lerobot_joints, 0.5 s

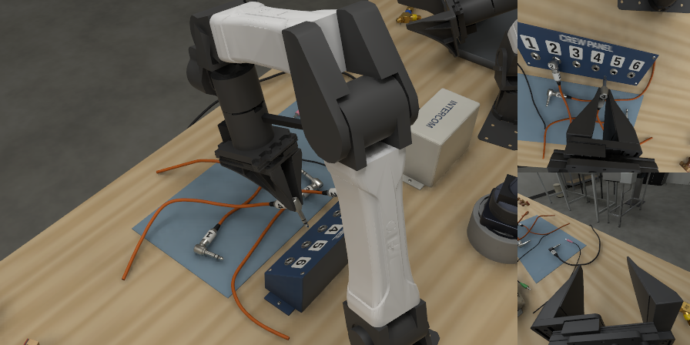R joints -60 -11 152 42 21 79, 291 -350 119, 80 48 -36, 55 -82 13, 75. L joints 28 18 94 85 85 16, 260 165 102, -30 6 -95, 18 98 0, 13. Camera -7 691 724, 38 -61 -69, -87 -50 -3
{"right_j1.pos": -60.0, "right_j2.pos": -11.3, "right_j3.pos": 151.7, "right_j4.pos": 41.8, "right_j5.pos": 20.9, "right_j6.pos": 79.5, "right_grip.pos": 100, "left_j1.pos": 27.5, "left_j2.pos": 17.9, "left_j3.pos": 93.7, "left_j4.pos": 85.4, "left_j5.pos": 85.1, "left_j6.pos": 16.2, "left_grip.pos": 17}

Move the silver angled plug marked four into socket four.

{"right_j1.pos": -60.0, "right_j2.pos": -11.3, "right_j3.pos": 151.7, "right_j4.pos": 41.8, "right_j5.pos": 20.9, "right_j6.pos": 79.5, "right_grip.pos": 100, "left_j1.pos": 31.1, "left_j2.pos": 18.6, "left_j3.pos": 94.1, "left_j4.pos": 84.1, "left_j5.pos": 83.9, "left_j6.pos": 19.6, "left_grip.pos": 3}
